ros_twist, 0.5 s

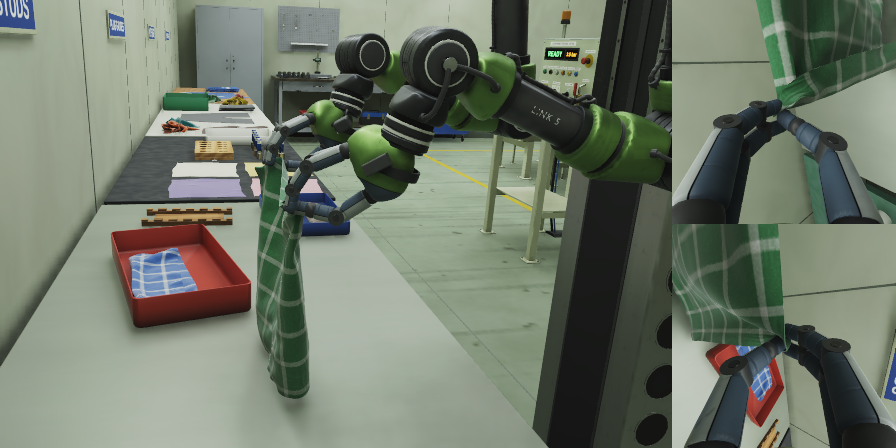R 495 -132 1132, 85 16 -51, 51 0 86, 0, tips 0 -3 146, 12 6 147, -12 5 147. L 500 143 1131, 78 -35 -52, -45 27 -85, 0, tips 0 1 145, 12 -9 147, -12 -2 146. Base. Camera 618 836 1316, -22 -93 -29, -97 22 4

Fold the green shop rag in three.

right_twist: {linear: {x: 0.000, y: 0.000, z: 0.000}, angular: {x: 0.00, y: 0.00, z: 0.00}}
right_gripper: {position: 0.000}
right_thumb: {thumb_x: 0.000, thumb_y: 0.000, thumb_z: 0.000}
right_index: {index_x: 0.000, index_y: 0.000, index_z: 0.000}
right_middle: {middle_x: 0.000, middle_y: 0.000, middle_z: 0.000}
left_twist: {linear: {x: 0.000, y: 0.000, z: 0.000}, angular: {x: 0.00, y: 0.00, z: 0.00}}
left_gripper: {position: 0.000}
left_thumb: {thumb_x: 0.000, thumb_y: 0.000, thumb_z: 0.000}
left_index: {index_x: 0.000, index_y: 0.000, index_z: 0.000}
left_middle: {middle_x: 0.000, middle_y: 0.000, middle_z: 0.000}
cmd_vel: {linear: {x: 0.000, y: 0.000}, angular: {z: 0.000}}
